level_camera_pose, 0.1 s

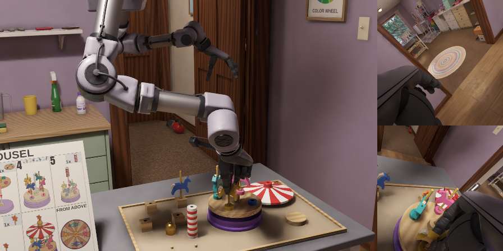R 100 490 1080, -5 100 0, 45 2 89, 7, tips 15 34 124, 21 55 126, 5 56 125, -12 43 56, -28 40 51. L 131 302 1762, 7 100 0, -100 7 -7, 96, tips 15 12 123, 26 -105 124, 5 -106 125, -16 -106 122, -40 -102 103. Base. Camera 612, -1 28 96, 100 2 0
R525622520495600500545502589007t500500500i500500500m500500500r500500500l500500500 L533575691507600500400507493096t500500500i500500500m500500500r500500500l500500500 B500500500

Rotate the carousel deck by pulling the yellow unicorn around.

R523622521495600502559501581000t503524490i499487495m500491495l500499501 L533575691507600500401507493096
